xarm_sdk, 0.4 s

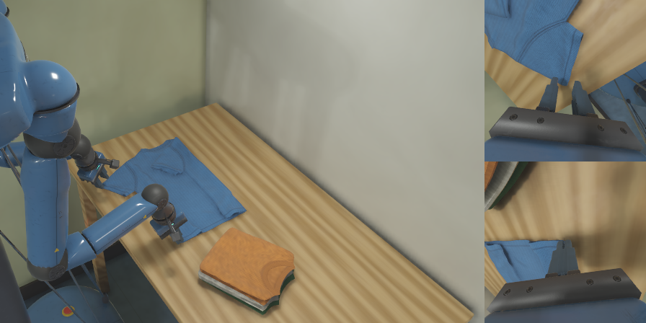R 388 -193 821, 31 0 -95, -95 0 -31, 2. L 297 149 849, 32 21 -93, -77 -52 -38, 29. Base. Camera -148 -1115 2016, 49 59 -64, 80 -60 6
right.set_servo_cartesian([387.5, -193.3, 821.1, -162.0, 0.0, -90.0])
right.set_gripper_position(20)
left.set_servo_cartesian([296.5, 149.2, 848.6, -157.7, -0.2, -56.1])
left.set_gripper_position(259)
base.move(0.0, 0.0, 0.0)

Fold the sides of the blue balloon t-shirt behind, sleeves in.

right.set_servo_cartesian([385.9, -193.2, 820.7, -162.0, 0.0, -90.0])
right.set_gripper_position(2)
left.set_servo_cartesian([298.2, 143.3, 851.3, -160.2, -0.1, -56.1])
left.set_gripper_position(286)
base.move(0.0, 0.1, 0.0)
